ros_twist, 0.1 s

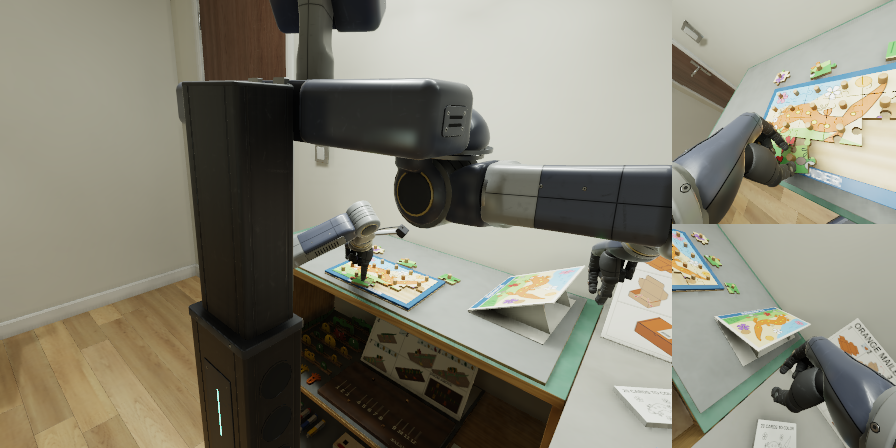R 403 -411 190, 3 2 -100, 91 42 4, 12, tips 15 28 125, 15 66 126, 6 44 74, -10 40 66, -21 39 60. L 354 117 54, 3 1 -100, -76 -64 -3, 9, tips 15 -30 125, 15 -65 126, 6 -44 74, -10 -40 66, -22 -39 59. Base. Camera -398 -443 518, 71 63 -32, 68 -74 4

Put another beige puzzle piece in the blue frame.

right_twist: {linear: {x: 0.000, y: 0.000, z: 0.000}, angular: {x: 0.00, y: 0.00, z: 0.00}}
right_gripper: {position: 0.012}
right_thumb: {thumb_x: 0.000, thumb_y: 0.000, thumb_z: 0.000}
right_index: {index_x: 0.000, index_y: 0.000, index_z: 0.000}
right_middle: {middle_x: 0.000, middle_y: 0.000, middle_z: 0.000}
right_ring: {ring_x: 0.000, ring_y: 0.000, ring_z: 0.000}
right_little: {little_x: 0.000, little_y: 0.000, little_z: 0.000}
left_twist: {linear: {x: 0.000, y: -0.003, z: -0.017}, angular: {x: 0.00, y: 0.00, z: 0.00}}
left_gripper: {position: 0.002}
left_thumb: {thumb_x: 0.000, thumb_y: -0.025, thumb_z: 0.000}
left_index: {index_x: 0.000, index_y: 0.028, index_z: 0.000}
left_middle: {middle_x: 0.000, middle_y: 0.000, middle_z: 0.000}
left_ring: {ring_x: 0.000, ring_y: 0.000, ring_z: 0.000}
left_little: {little_x: 0.000, little_y: 0.000, little_z: 0.000}
cmd_vel: {linear: {x: 0.000, y: 0.000}, angular: {z: 0.00}}
